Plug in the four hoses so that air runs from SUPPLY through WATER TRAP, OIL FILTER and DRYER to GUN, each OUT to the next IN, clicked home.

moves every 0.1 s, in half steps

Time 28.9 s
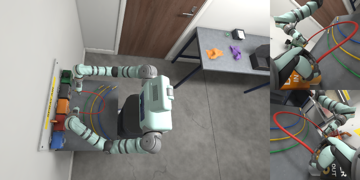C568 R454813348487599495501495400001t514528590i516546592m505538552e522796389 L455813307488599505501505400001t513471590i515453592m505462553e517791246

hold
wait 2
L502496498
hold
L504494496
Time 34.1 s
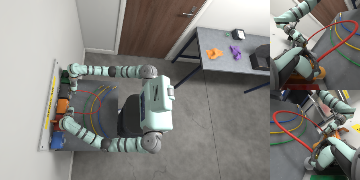C568 R445812349487599495501495400000t516529590i516546592m505538552e516790386 L446813307487599505501505400000t515470590i516453592m505462553e512784249

hold
Rt502518489i504482487 Lt502483490i504518488
R496496498t500507497i501493496 L496496498t501494497i501507496
R498492500t500499500i500501500 L498492496t500501500i500500501
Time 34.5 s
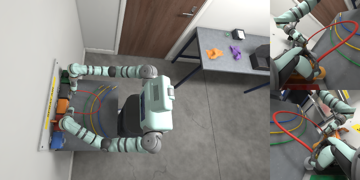C568 R445812349487599495501495400000t517529590i516546593m505538552e516789385 L446813307487599505501505400000t516470590i515453593m505462553e512783249

R502478500t499499500 L504476494i500499500
R510464502500502500500t499498500i500501500 L512458488500496500500t499502499i500499499
R532456512500518500500t500497500i500502500e520516524 L532450470500482500500t500503500i500499499
R554456521500534500500t499493500i499508499m500499504e542536538 L555454453500466500500t499507500i499492499m500501503
